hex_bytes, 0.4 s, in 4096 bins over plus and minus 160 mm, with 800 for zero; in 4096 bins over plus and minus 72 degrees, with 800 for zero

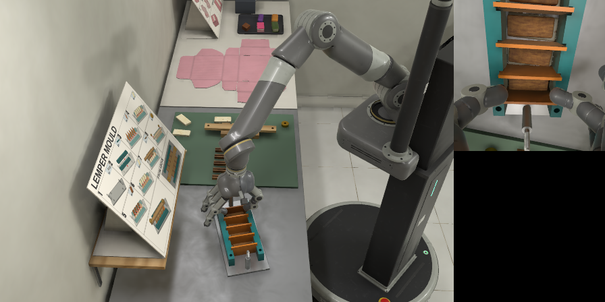R 5 1203 1026, -2 100 -1, -98 -2 -20, 51, tips 0 -39 162, 30 96 176, 0 36 166, -30 95 176. Base. Camera 1269, -1 68 74, 100 2 0

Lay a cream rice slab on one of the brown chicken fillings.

7E2812686800800800A5180080080080092374380081A7F580092F746800800800
